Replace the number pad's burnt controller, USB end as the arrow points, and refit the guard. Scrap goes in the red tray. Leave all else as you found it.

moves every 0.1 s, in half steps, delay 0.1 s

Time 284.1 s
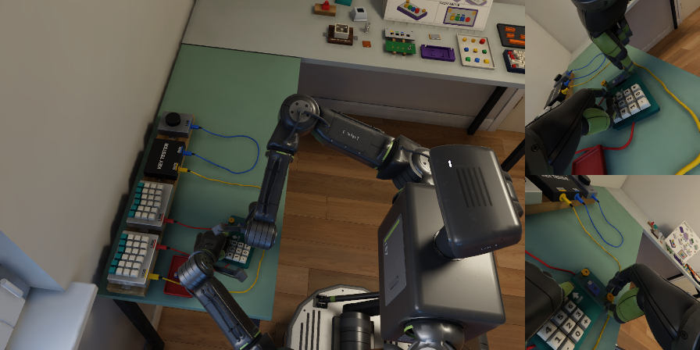C557 R509774385500600505500495600017t515531623i524562625m506563625r490543556l478542551e533697420 L484785367502600510483510402000t533422594i529390621m506460564r490462559l478462555e526755286

R505492503497390500500t500499501r500499502e531462549
R505492503497384500500m500501500r500498506l501498505e542464562 Li498515504
R505496503497382500500t500499501m500501500r500499504l501499504e557474582
R504498505496382502500r500499507l501499506e575506608
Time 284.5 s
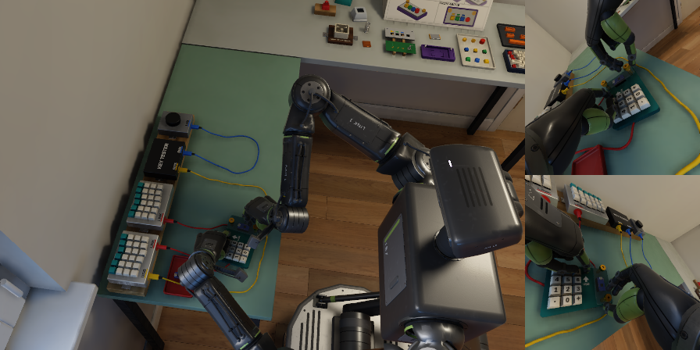C557 R509773385497600503428495569020t515530624i524564625m506564625r490541560l478540554e539690429 L484785367501600510483510402000t533422594i528390621m506460564r490462559l478462555e526755286

R502498504496382502500i499501500
R501498506496384502500r500499504l500499504e600508601
R499498504496390502500l500500502
R499498502494398501500e565476539
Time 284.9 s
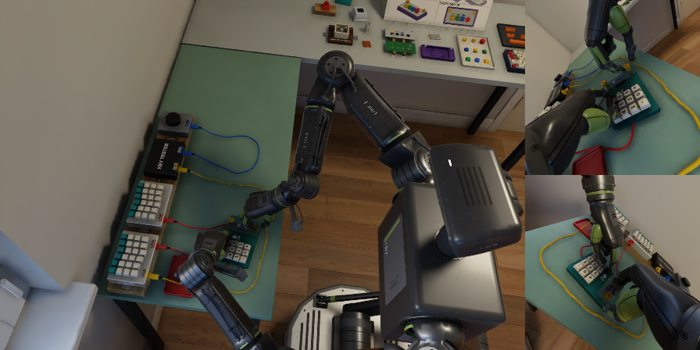C557 R509773386495600500401495489021t515529624i523565625m506565625r490540565l479539559e557691451 L484785367502600510483510402000t533422594i529391622m506460564r490462559l478462555e526755286

R496498502494412501500
R493494503495440504500e513466495
R492496504498462503500 Li499513503
R495498504499470502500
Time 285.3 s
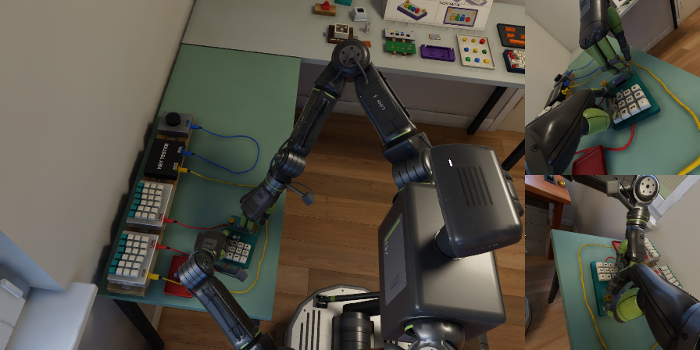C557 R509773386496600497424495435021t515529624i523565625m506565625r490540566l478539560e566684455 L484785367502600510483510402000t533422594i529390621m506460564r490462559l478462555e526755287

R495498504499470502500e502508504
R496498502500470503500e505526513 Li499514504
R497500500500470503500
R499500502500470500500
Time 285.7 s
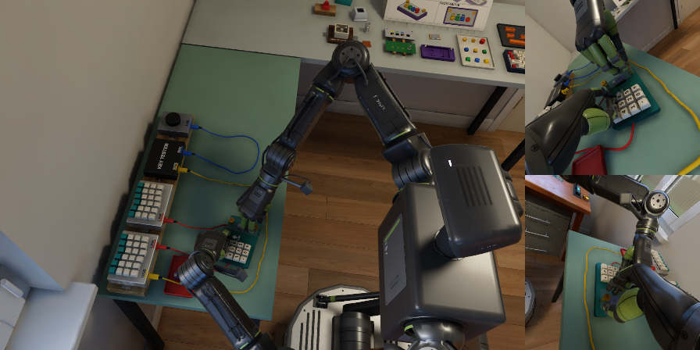C557 R509773387496600496439494421021t515529624i523565625m506565625r490540566l478539560e566686456 L484785367502600510483510402000t533422594i529390621m506460564r490462559l478462555e526755287

R499500502500458500500e505576523 Li498515504
R499500502500442500500e497590518
R499500502499432502500e485582504 Li498516505
R497498500499420502500 Li498514505
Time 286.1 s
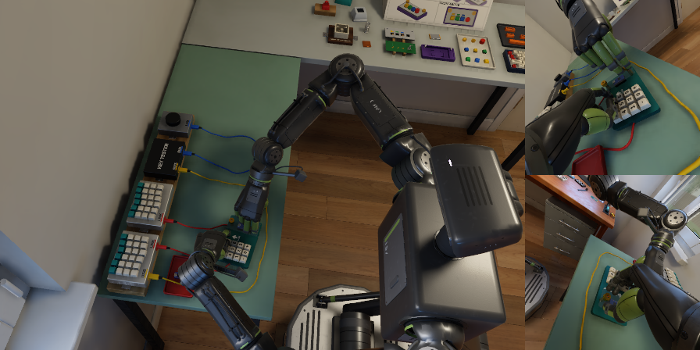C557 R509773387499600495470495405021t515529624i523565625m506565625r490540566l478539560e567702461 L484785367501600510483510402000t533422594i529391621m506460564r490462559l478462555e526755286

R497500498499402502500e434528458
R497500498499388502500
R497500498499382502500e413514426
R497500498499382502500
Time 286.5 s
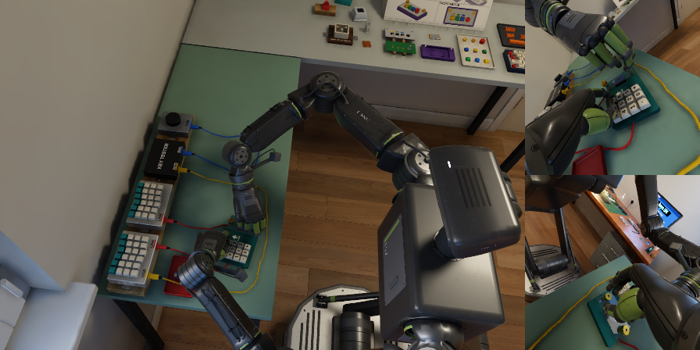C557 R508773387502600495543495410021t515529624i523565625m506565625r490540566l478539560e555711453 L484785367502600510483510402000t533422594i529390622m506460564r490462559l478462555e526756286

R500504497499382502500e425500412
R501506498500380503500e433486408
R500506500500380503500
R499506502500398503500t500505500i500496500m500495500e463492434
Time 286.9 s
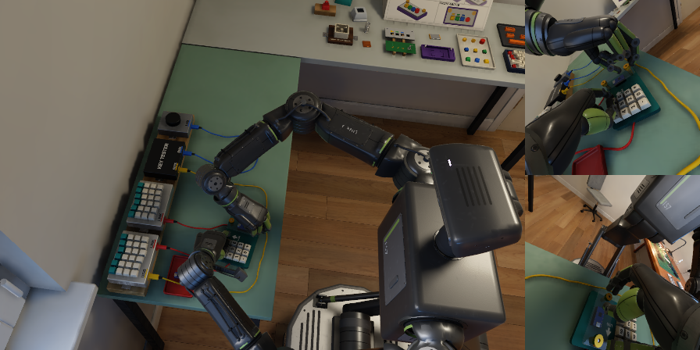C557 R508774386506600498599494487021t515529624i523565625m506565625r490540566l478539560e536711431 L484785367502600510483510402000t533422594i529390622m506460564r490462559l478462555e526755286

R499502502502444501500
Ri500496500m500495500
Rt500501500i500499500m500499500
R499500504t501505498i500498499m500498498r500500499l500500499
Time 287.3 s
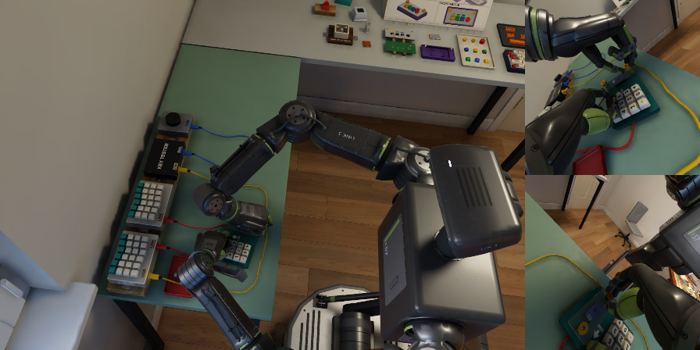C557 R508774386506600500599494512012t515534624i523561625m506560626r490540566l478539560e534710426 L484785367501600510483510402000t533422594i529390622m506460564r490462559l478462555e526755287

Rt501510496i499496498m500495497r500500497l501500497 Li499514504
Rt502515495i499493498m500492497
Rt501508497i499496499m500495498r500500497 Li499514503
R500498503502518501500t500507498m500495498r500500497l501500498
R502498504502564501500t500508497i499496498m500494497l501500498 Li498515504
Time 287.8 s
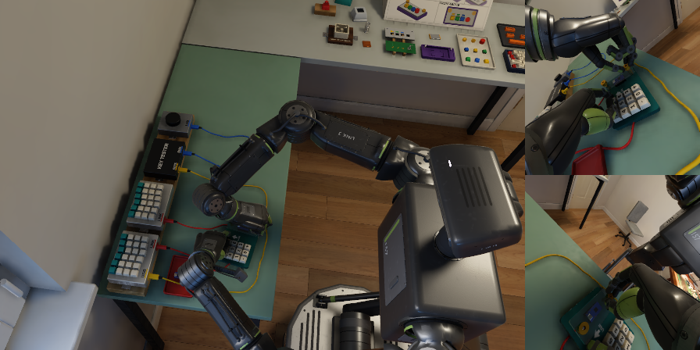C557 R508774386506600500599494512007t516538623i523559625m506560625r490540563l479539557e534710426 L484785367502600510483510402000t533422594i529390621m506460564r490462559l478462555e526755286

R501498506500602500500t501510496i499495498m500493497r500500497l500500498e537506566 Le501502506
R501498506501616498500t502511496r500500497l500500498 Li498516504
R500498503501618498500l500500498e563498584 Le502502504
R500498503500620500500m499492497r500501498l500501498 Li498516504
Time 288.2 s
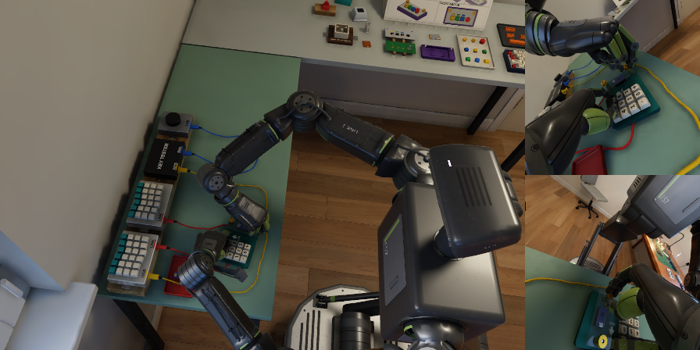C557 R508775386504600498581495441007t515538623i523560624m506560625r490540559l479539554e544711443 L484785367502600510483510402000t533422594i529390621m506460564r490462559l478462555e526755287

R500498503500620500500t501510497l500501498e584488585 Li498517505e500500507
R500496503500620500500
R500496500498610499500i499493498m500493497r500501499l500501499e580474557
R500496500497590500500 Li498515505
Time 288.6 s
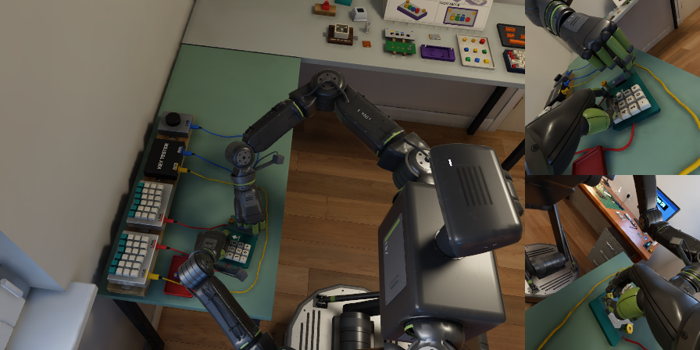C557 R509775387501600496516496401007t516538623i523560625m505559625r490541558l479540552e558709456 L484785367502600510483510402000t533422594i529391621m506460564r490462559l478462555e526755287

R498496499500572500500
R498498499500566500500t500510496m500494497r499501499l500501499
R498498499500560500500t500509497i499495498m500495498
R500496500500552500500t500511496i499494498r499501499e510470503 Li499514504
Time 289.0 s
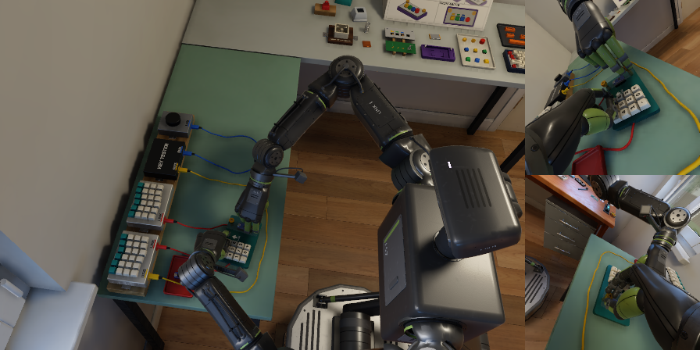C557 R509775387498600496458495409007t516537623i523560625m506558624r490541557l478541551e568702461 L484785367501600510483510402000t533422594i528391622m506460564r490462559l478462555e526756287

R501498498500546500500r500501499e510496507
R502500497500546497500t499510497e509522509
R501500498501546498500t500507498i499496499m500496498r500501500
R501500498501554498500t501509497m500495498 Li499513503
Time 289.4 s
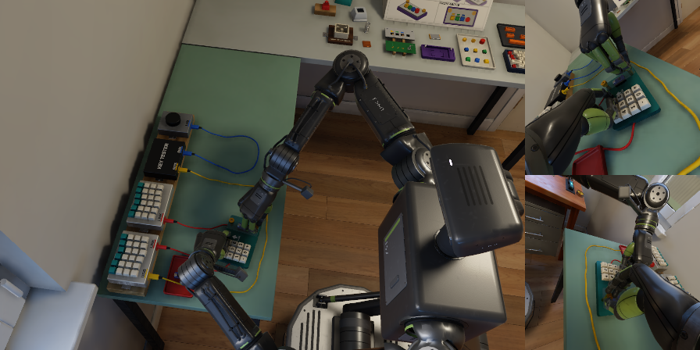C557 R509774387497600496428495431007t515537623i523559624m506559625r490543556l478542551e570701462 L484785367501600510483510402000t533422594i529391622m506460564r490462559l478462555e526755287

R501502498502564497500t502511496i499495498m500494497
R501502498501572498500t501508498i499497499m500495498
R501502498503582500500t501510497i499495499m500494498
R500504497504600498500t502512496i499494498m500493497
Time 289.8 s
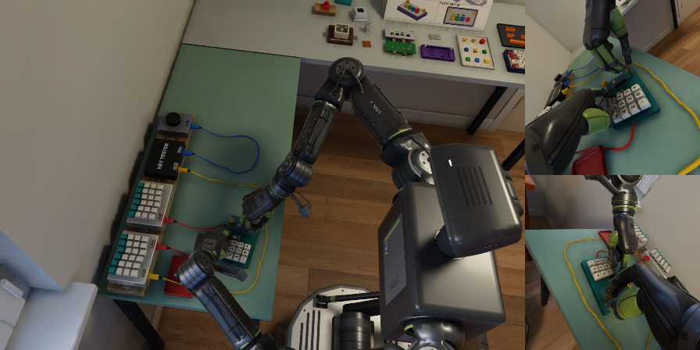C557 R509774386495600498405495470007t515537623i523559624m506559625r490543556l478542551e567706461 L484785367501600510483510402000t533422594i529390621m506460564r490462559l478462555e526755287

R498504499504614498500i499493498e393514416
R497502498504620498500
R496502499505620496500t502513495e406512398 Le503502507
R497504500503618495500e422476395
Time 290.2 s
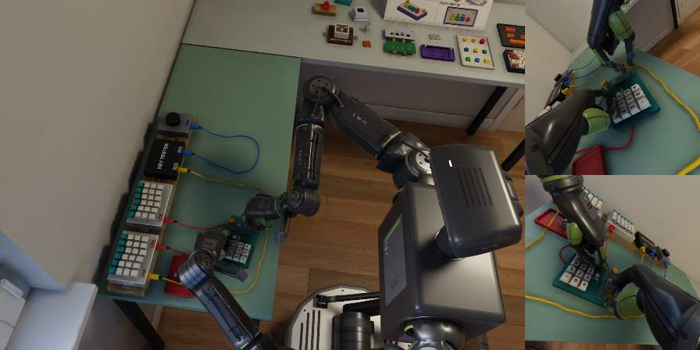C557 R509774386495600501413495548007t515537623i524558625m506558624r490543556l478542551e547710446 L484785367501600510483510402000t533422594i529390621m506460564r490462559l478462555e526755287

R499504502505618496500e438440394
R499502502505620496500e454424399 Li498515505
R499500502504600498500e474436423
R499500502501554498500
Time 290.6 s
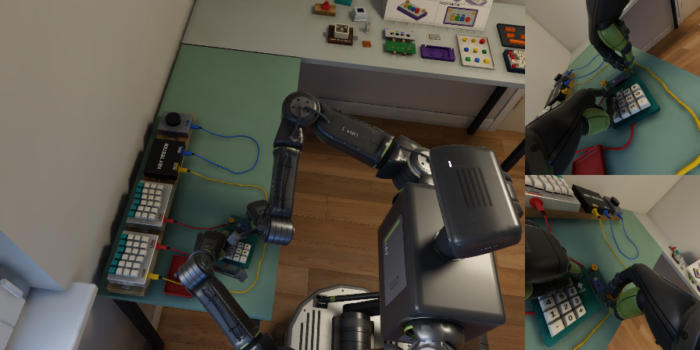C557 R509774385499600505490495599006t515537623i524558625m506558624r490543556l478542551e533698421 L484785367501600509483510402000t533422594i529389621m506460564r490462559l478462555e526755287

hold
hold
hold
Rt501507498i499497499m500497499 Li498516504
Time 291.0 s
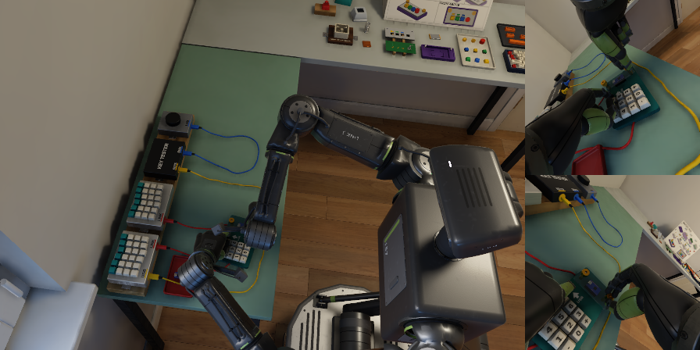C557 R509774385500600505504495600008t515536624i524559625m506559625r490543556l478542551e532697420 L484785367501600510483510402000t533422594i529390621m506460564r490462559l478462555e526755287

Rt500501500i500499500m500499500
Rt500498500i500502500m500502500
Rt500496500i500504500m500504500
Ri500504500
R500500503
Rm500501500
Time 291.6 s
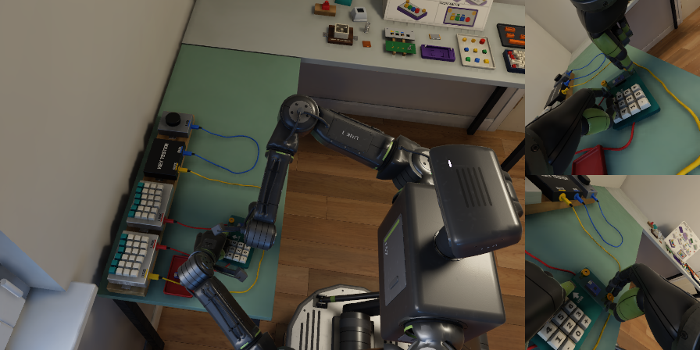C557 R509774385500600505504495600014t515533623i524562625m506562625r490543556l478542551e532697420 L484785367501600510483510402000t533422594i529390621m506460564r490462559l478462555e526755287

hold
R502498501499478502500t500499500
R502496504499432502500e515472520
R504492505497396500500
R505492503497382500500r500500501l500500501e540464561 Li497516505
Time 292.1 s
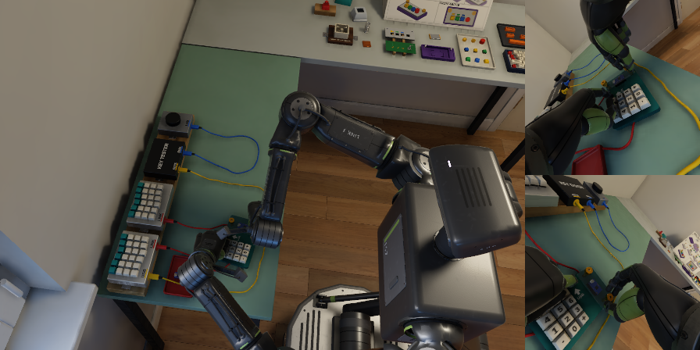C557 R508774385499600505481495598016t515532623i524563625m506563625r490543556l478542551e534695422 L484785367502600510483510402000t533422594i529390621m506460564r490462559l478462555e526755287

R505494503497382500500r500499501l500499501e551470576
R503496502497382500500t500498500i500501500m500501500r500499502l500499501e567500599
R502498504496382502500t500498501m500502501r500498506l501499503
R501500506494382501500t500498501l501498506 Li498517504
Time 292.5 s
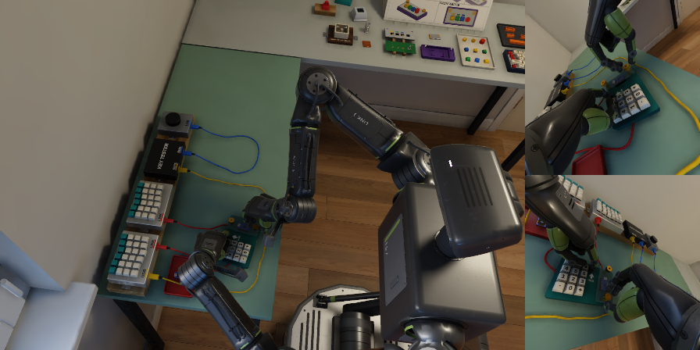C557 R509773386496600503412495547017t515532623i524563625m506563625r490542557l478541552e545690439 L484785367501600510483510402000t533422594i528390621m506460564r490462559l478462555e526755287

R499496504496388502500t501498501e595500580
R498496503495398504500i500501500r500500502l500500503e572482547
R497498500496408502500r500500502l500500502
R493496503496432502500r500500502e518462496 Li499515504
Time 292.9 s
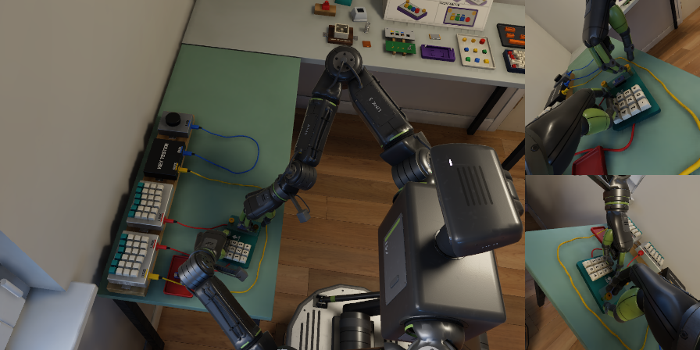C557 R510773386496600499406495466020t515529624i524564625m506565626r490541563l478539557e564689456 L484785367501600510483510402000t533422594i528391622m506460564r490462559l478462555e526755287

R493496503496456502500r500500502
R495498504497468500500r500500502l501500501
R495498504499470502500 Li498515504
R496498502500470503500e501518508
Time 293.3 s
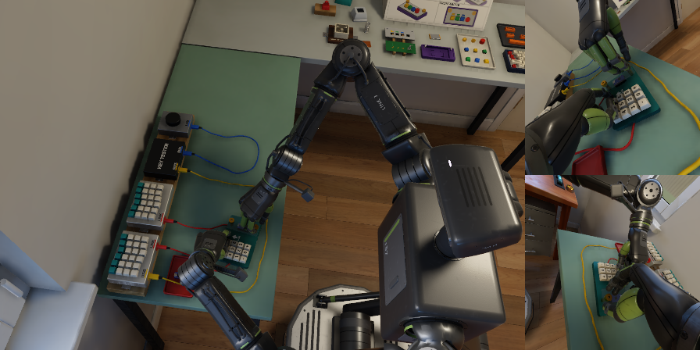C557 R509773387497600496429495430021t515529625i524565625m506565626r490541565l479539559e566684455 L484785367501600510483510402000t533422594i529391621m506460564r490462559l478462555e526755287

R496498499500470503500
R497500500499470502500
R500500500500466500500e509568526
R500500500500450500500e502584521
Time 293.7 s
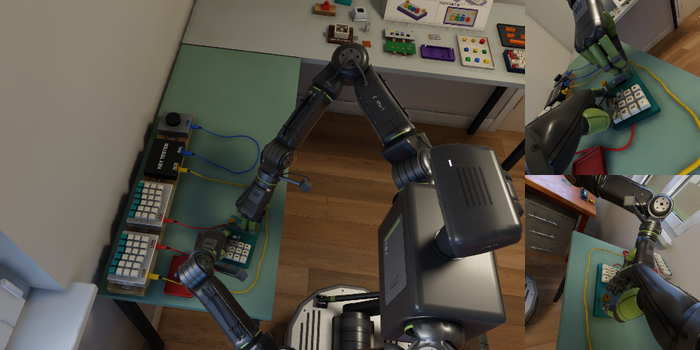C557 R509773387497600495444495417021t515529625i524565625m506565626r490541566l479539559e567691458 L484785367501600510483510402000t533422594i529391621m506460564r490462559l478462555e526755287

R499500502499434502500e490586510 Li499514504
R497500500499428502500
R496502499499412502500
R497506498499394502500 Li498514504
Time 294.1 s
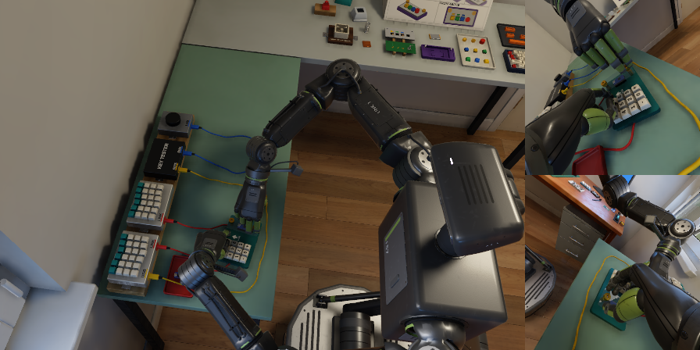C557 R509773387500600495485495401021t515529625i524565625m506565626r490541566l479539559e565707460 L484785367501600509483509402000t533422594i529391621m506460564r490462559l478462555e526754287

R497506498498384503500e414520431 Le501504506
R498506499498384503500t500504500i500498501m500496500
R498502499499420502500t500505500i500496501m500494500
R500500500502468501500t500505500i500495500
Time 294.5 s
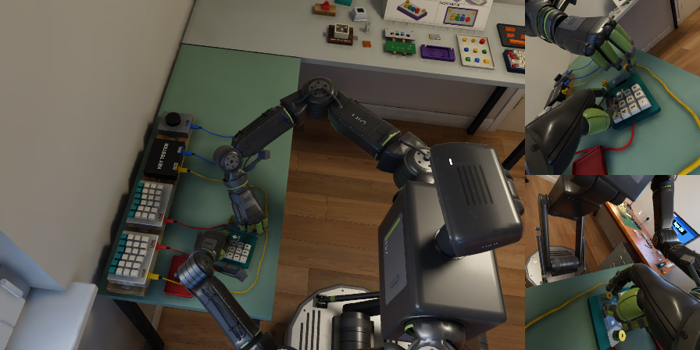C557 R508774387503600495562494422020t515529625i524565625m506564626r490541566l479539559e548712447 L484785367502600510483510402000t533422594i529390621m506460564r490462559l478462555e526755287

Rt500501499i500498499m500499499
Rt500505498i499497498m500498498r500500499
R499500502501500498500t501510496i499495498m500496497r500500497l500500497
Rt501515495i498492498m500493497
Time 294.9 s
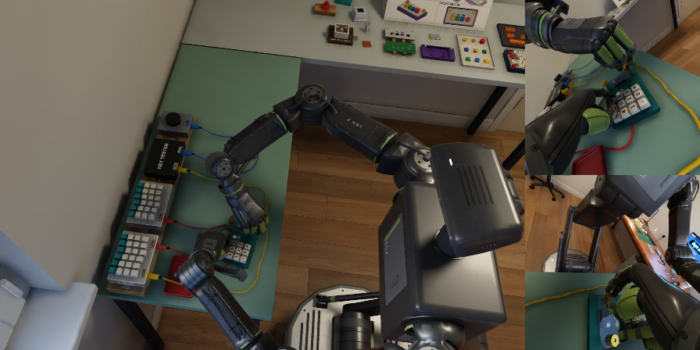C557 R508774387503600496572495431012t516534624i524561625m506560625r490541566l479539559e545713444 L484785367501600510483510402000t533422594i529390621m506460564r490462559l478462555e526755287

Rt501510497i499493498r500500497
R502498501502502501500t500508498m500495498r500500497l501501498
R502500501502540501500l501501498e527492531
R502500504500586500500r500500497l501501498
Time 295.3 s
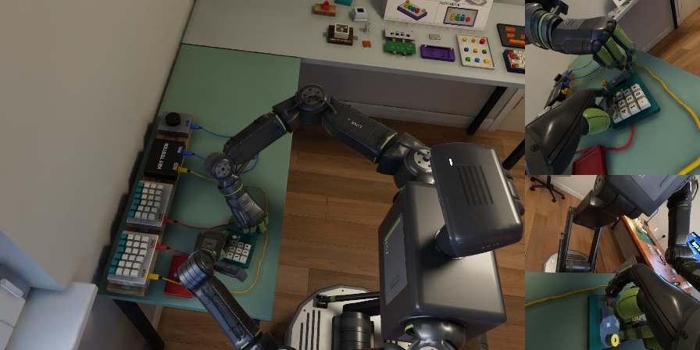C557 R508774386504600496572495431006t516538623i524560625m506559624r490541562l479540556e545713444 L484785367501600510483510402000t533422594i529390621m506460564r490462559l478462555e526755287

R502500504500612500500t501511496i498492498m499493498l500500498e583486574 Le501504506
R503500502501618498500t501512496r500501497l500500498 Li498515505
R502498501498602499500l500500498
R500498500498580499500r500501498l500501498e551474529
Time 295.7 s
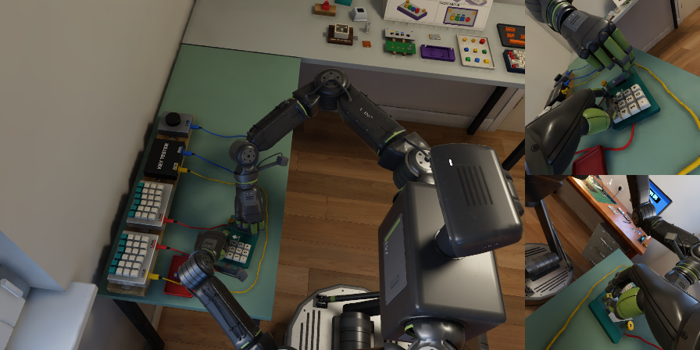C557 R509774387500600495497495400006t516539623i524560625m506558625r490541559l479541553e564709460 L484785367501600510483510402000t533422594i529390622m506460564r490462559l478462555e526755287

R500500500500568500500 Le498500503
R500500500501564498500t501507498i499494498m500496498r500501499 Li498513504
R500502497501556498500e512464504 Li499514504
R504506498500550497500t500501500i500497499m500498499r500501501l500500501e507488500
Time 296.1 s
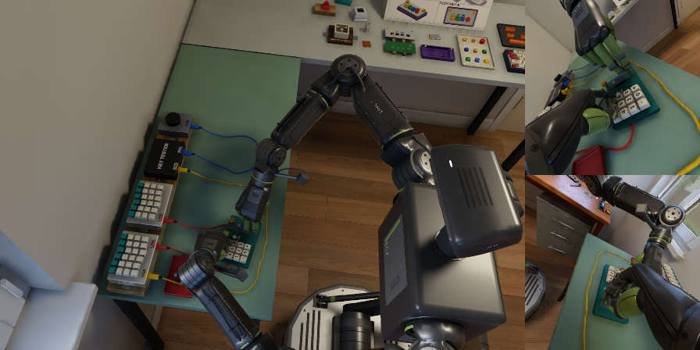C557 R509774387497600495453495412000t516543622i523557625m506555624r490542557l478541552e569702462 L484785367501600509483510402000t533422594i528390622m506460564r490462559l478462555e526755287

R504506498500548497500t501502500 Li499514503
R504508498502548497500t501503499m500499500 Li499513503
R505508496502554497500t501505498i499498499m500498499
R505510496502564497500
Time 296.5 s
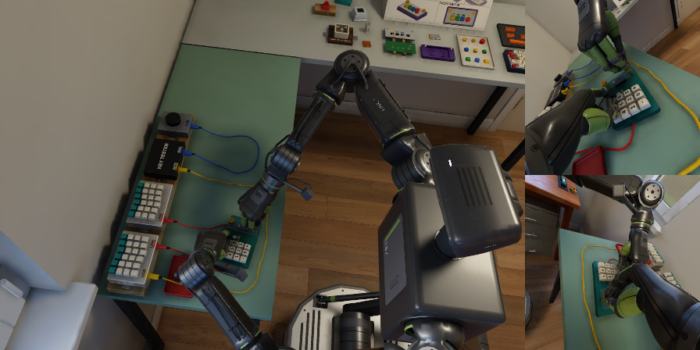C557 R509773387496600496424494435000t515543622i523555624m506554623r490543558l478541552e570700462 L484785367501600510483510402000t533422594i529391621m506460564r490462559l478462555e526755287

R505510496502572497500t502506498i499497499m500497499r499500499l500500499
R502510497502580497500t502508497i499496499m500496499r499500498
R502510497503596495500e418516449
R501512496503612495500e394514422
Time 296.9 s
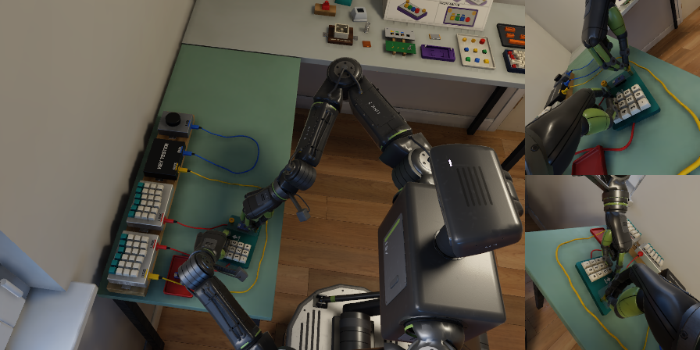C557 R509773387494600499402494482000t515543622i523555624m505554623r490543557l478541552e565706460 L484785367501600510483510402000t533422594i529390621m506460564r490462559l478462555e526755287

R500512497505620496500t502506498i500497499m501498499e389520404
R500512497505620496500t502505498i500498499r500501499e401524395
R498512496503620495500t502503499i500499500m501499499e416492391
R497512498503620495500t502501500i499501501m500499500e433454388
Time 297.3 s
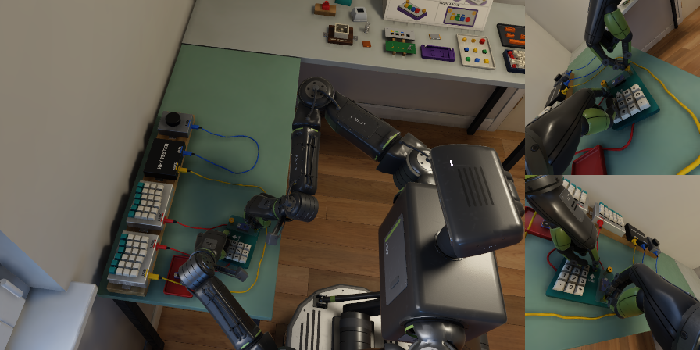C557 R509773386495600502422494562000t513542622i523554623m506555624r490543556l478541551e544708442 L484785367501600509483509402000t533422594i528390621m506460564r490462559l478462555e526755287

R498512499503620495500t504503499i499500500m500498499e451438393
R498510499505606496500e469452416
R500508500502562497500i500501500e485478452
R500508500500522497500m500496498e494500484 Li499515505
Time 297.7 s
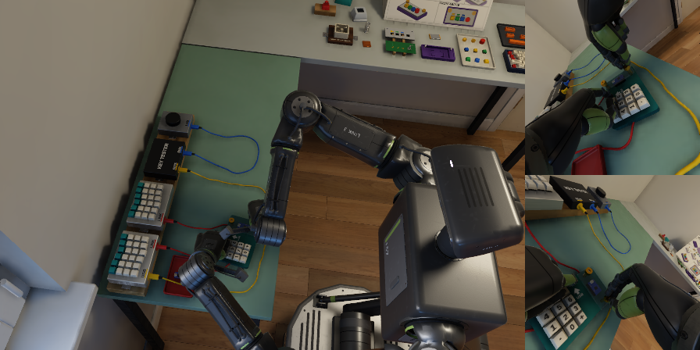C557 R509773385499600505500495600000t508543621i523553623m506557625r490543556l478541551e533695420 L484785367501600509483510402000t533422594i528389621m506460564r490462559l478462555e526755287

Rt508506499i500498500m499494498
Rt508508498m499493497 Li499516505
Rt508507498
R500502500t507500500i500503500m500499498r500498502l501500501
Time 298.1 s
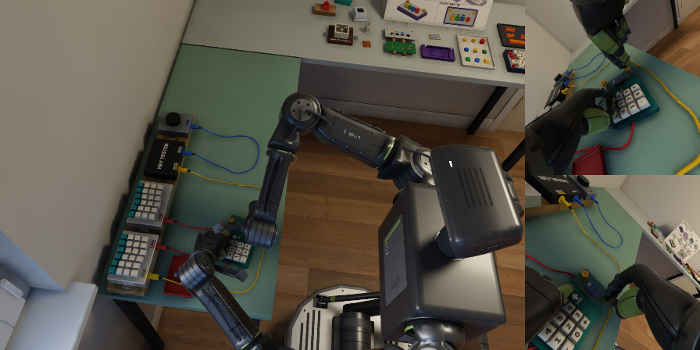C557 R509773385499600505504495600000t508543621i523553623m506557625r490543556l478541551e533696420 L484785367501600509483510402000t533422594i528389621m506460564r490462559l478462555e526755287

R500498500t507490502i501509501m500505500r501496505l501498503
Rt506485503i501512502m500509501r500499506l501498505
Rt504484503i501511502r500499505 Li499516505
Ri500505501
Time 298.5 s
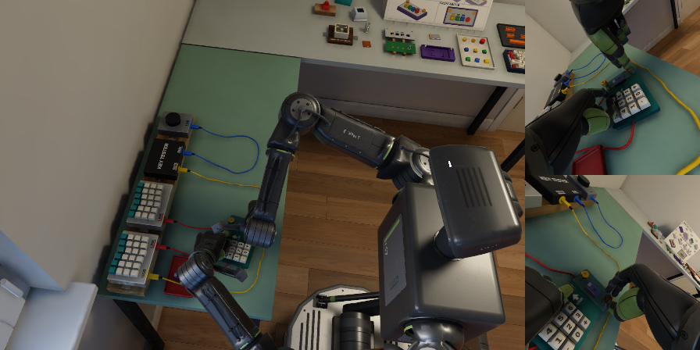C557 R508773385500600505504495600015t515533623i524562625m506563625r490541561l479539555e533695420 L484785367501600510483510402000t533422594i529389621m506460564r490462559l478462555e526755287

Rt500497500r500500502l500500502
Rr500500502
Rt500501500r500500502l500500502
R503498500r500500502l500500502
hold
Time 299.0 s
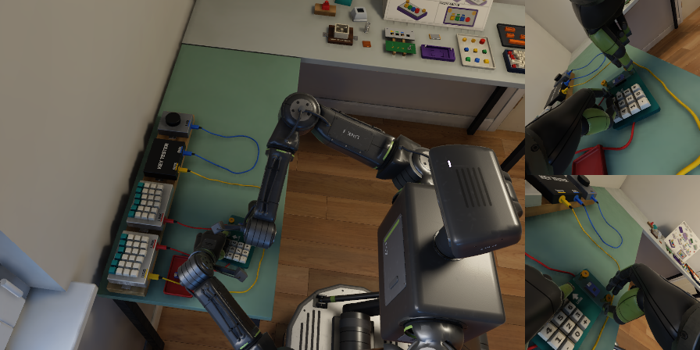C557 R508773385500600505504495600023t515528624i524566625m506566625r490540565l478539558e533696420 L484785367501600510483510402000t533422594i529390621m506460564r490462559l478462555e526755287

Rr500500501 Li498515504
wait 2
R502500501499456502500t500501500m500499500 Li498516504
R503500502499410502500t500507499i499497500m500497499r500500499l501500499e518476530
R505498503497394500500t500503500i500498500m500498500r500499500l501500500
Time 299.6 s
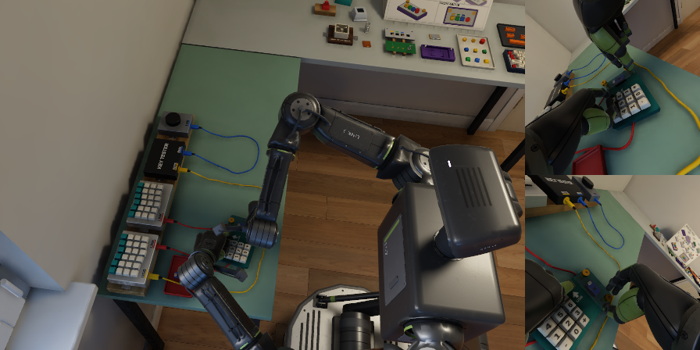C557 R509773385499600505491495600023t515528624i524565625m506566625r490540566l478539559e533695421 L484785367502600510483510402000t533422594i529390621m506460564r490462559l478462555e526755287

R504498505497394500500t500499500i500499500m501500500r500500501e538470557
R504500505497394500500t500497501i500501500r500500501
R503502502497394500500i500501500m500501500e561506593 Li498516504
R502504501496394502500e579540613
